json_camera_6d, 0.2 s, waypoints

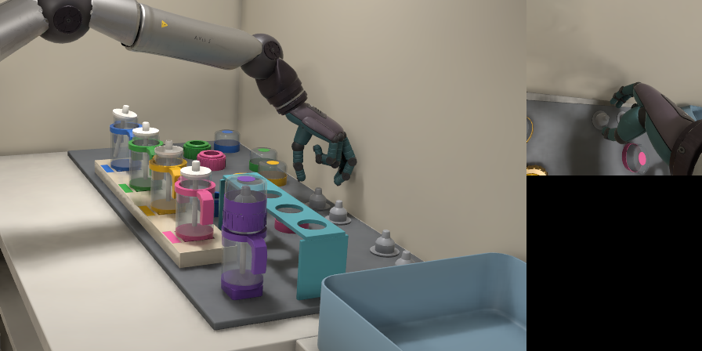R 100 0 1548, -5 96 29, 100 6 -5, 49, tips 15 15 124, 24 79 125, 6 79 125, -10 40 66, -21 39 60. Base. Camera 1315, 4 -96 -29
{"arm": {"position": [0.100, 0.000, 1.548], "rotation": [0.064, -0.286, 0.956, 0.997, 0.063, -0.048], "gripper": 0.049, "thumb": [0.015, 0.015, 0.124], "index": [0.024, 0.079, 0.125], "middle": [0.006, 0.079, 0.125], "ring": [-0.010, 0.040, 0.066], "little": [-0.021, 0.039, 0.060]}, "base": [0.000, 0.000, 0.000]}

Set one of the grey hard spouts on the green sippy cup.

{"arm": {"position": [0.100, 0.005, 1.550], "rotation": [0.064, -0.286, 0.956, 0.997, 0.062, -0.048], "gripper": 0.048, "thumb": [0.015, 0.017, 0.124], "index": [0.024, 0.076, 0.125], "middle": [0.006, 0.076, 0.125], "ring": [-0.010, 0.040, 0.066], "little": [-0.021, 0.039, 0.060]}, "base": [0.000, 0.000, 0.000]}
